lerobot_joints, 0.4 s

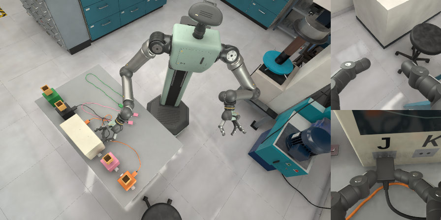R joints 4 37 -12 102 23 -70 127, 600 -509 50, 56 -54 -63, -66 -75 6, 19, tips 0 -19 144, 23 77 145, 0 17 145, -23 79 145. L joints 36 51 -54 139 69 -97 94, 555 266 258, 82 12 -57, 15 -99 1, 39, tips 0 29 145, 23 -98 133, 0 -27 146, -23 -102 129. Torso joints 776. Base. Camera 951 -244 1220, -46 10 -88, -6 99 14
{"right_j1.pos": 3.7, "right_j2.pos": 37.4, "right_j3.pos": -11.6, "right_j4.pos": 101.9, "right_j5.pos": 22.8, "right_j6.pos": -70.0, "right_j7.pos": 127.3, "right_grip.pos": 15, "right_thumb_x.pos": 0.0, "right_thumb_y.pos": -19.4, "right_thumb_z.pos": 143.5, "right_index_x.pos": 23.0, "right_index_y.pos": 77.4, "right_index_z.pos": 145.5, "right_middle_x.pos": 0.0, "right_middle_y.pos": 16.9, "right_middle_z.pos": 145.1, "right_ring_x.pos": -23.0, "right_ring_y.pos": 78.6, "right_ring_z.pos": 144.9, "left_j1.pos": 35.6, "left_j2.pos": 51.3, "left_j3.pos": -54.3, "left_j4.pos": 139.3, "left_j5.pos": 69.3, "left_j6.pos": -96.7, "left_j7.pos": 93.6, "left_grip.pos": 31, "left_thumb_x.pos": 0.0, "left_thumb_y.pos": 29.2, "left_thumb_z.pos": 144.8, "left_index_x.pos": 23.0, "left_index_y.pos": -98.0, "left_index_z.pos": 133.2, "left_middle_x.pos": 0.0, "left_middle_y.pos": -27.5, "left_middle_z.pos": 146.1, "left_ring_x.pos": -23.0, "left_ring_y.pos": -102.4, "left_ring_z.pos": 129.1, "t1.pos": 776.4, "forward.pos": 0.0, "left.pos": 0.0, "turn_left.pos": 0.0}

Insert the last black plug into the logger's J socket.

{"right_j1.pos": 5.3, "right_j2.pos": 36.6, "right_j3.pos": -10.4, "right_j4.pos": 99.3, "right_j5.pos": 19.9, "right_j6.pos": -68.7, "right_j7.pos": 128.1, "right_grip.pos": 2, "right_thumb_x.pos": 0.0, "right_thumb_y.pos": 13.7, "right_thumb_z.pos": 124.7, "right_index_x.pos": 23.0, "right_index_y.pos": 77.3, "right_index_z.pos": 145.5, "right_middle_x.pos": 0.0, "right_middle_y.pos": -30.1, "right_middle_z.pos": 110.9, "right_ring_x.pos": -23.0, "right_ring_y.pos": 78.0, "right_ring_z.pos": 144.9, "left_j1.pos": 35.8, "left_j2.pos": 50.9, "left_j3.pos": -54.3, "left_j4.pos": 138.9, "left_j5.pos": 69.1, "left_j6.pos": -96.9, "left_j7.pos": 93.5, "left_grip.pos": 31, "left_thumb_x.pos": 0.0, "left_thumb_y.pos": 29.7, "left_thumb_z.pos": 144.9, "left_index_x.pos": 23.0, "left_index_y.pos": -102.0, "left_index_z.pos": 129.5, "left_middle_x.pos": 0.0, "left_middle_y.pos": -27.6, "left_middle_z.pos": 146.1, "left_ring_x.pos": -23.0, "left_ring_y.pos": -101.8, "left_ring_z.pos": 129.3, "t1.pos": 775.5, "forward.pos": 0.0, "left.pos": 0.0, "turn_left.pos": 0.0}
